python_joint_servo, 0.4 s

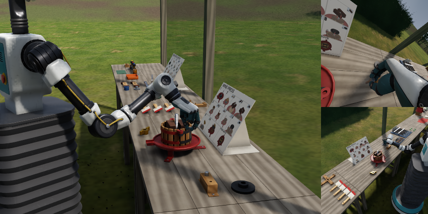R joints 25 18 92 -17 -94 51, 511 -435 191, 3 -5 -100, 50 -86 6, 6, tips 15 35 124, 24 57 125, 6 56 125, -10 42 56, -22 42 51. Torso joints 438. Base. Camera -483 -1423 684, 62 74 -28, 76 -65 -1
arm.servo_j([0.441, 0.307, 1.605, -0.293, -1.634, 0.886])
arm.gripper.move(0.006)
arm.move_thumb(0.015, 0.035, 0.124)
arm.move_index(0.024, 0.057, 0.125)
arm.move_middle(0.006, 0.056, 0.125)
arm.move_ring(-0.010, 0.042, 0.056)
arm.move_little(-0.022, 0.042, 0.051)
torso.move(0.438)
base.move(0.000, 0.000, 0.000)

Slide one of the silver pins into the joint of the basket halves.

arm.servo_j([0.567, 0.067, 1.518, -0.533, -1.660, 0.852])
arm.gripper.move(0.000)
arm.move_thumb(0.017, 0.052, 0.118)
arm.move_index(0.022, 0.047, 0.121)
arm.move_middle(0.005, 0.048, 0.121)
arm.move_little(-0.021, 0.041, 0.052)
